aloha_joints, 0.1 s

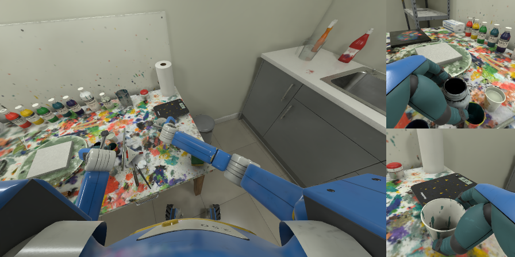R joints 40 -1 -53 70 -12 -60 114, 612 178 55, 30 57 -77, 88 -47 0, 55, tips 15 12 125, 21 83 125, 4 81 125. L joints -17 19 2 132 -26 -87 113, 424 432 119, 65 13 -75, 19 -98 0, 46, tips 15 -15 125, 21 -75 125, 4 -76 126. Torso joints 628. Base. Head 0 52. Camera 127 2 651, 62 0 -79, 0 -100 0
[-0.288, 0.330, 0.043, 2.298, -0.455, -1.527, 1.974, 0.48, 0.015, -0.015, 0.125, 0.021, -0.075, 0.125, 0.004, -0.076, 0.126, 0.690, -0.023, -0.930, 1.228, -0.215, -1.044, 1.991, 0.57, 0.015, 0.012, 0.125, 0.021, 0.083, 0.125, 0.004, 0.081, 0.125, 0.628, 0.000, 0.000, 0.000, -0.002, 0.906]

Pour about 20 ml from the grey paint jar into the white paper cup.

[-0.229, 0.393, 0.038, 2.271, -0.340, -1.457, 1.890, 0.33, 0.016, -0.025, 0.123, 0.020, -0.069, 0.125, 0.004, -0.072, 0.125, 0.690, -0.023, -0.930, 1.227, -0.215, -1.043, 1.991, 0.56, 0.015, 0.012, 0.125, 0.022, 0.082, 0.125, 0.004, 0.080, 0.125, 0.628, 0.000, 0.000, 0.000, -0.003, 0.907]
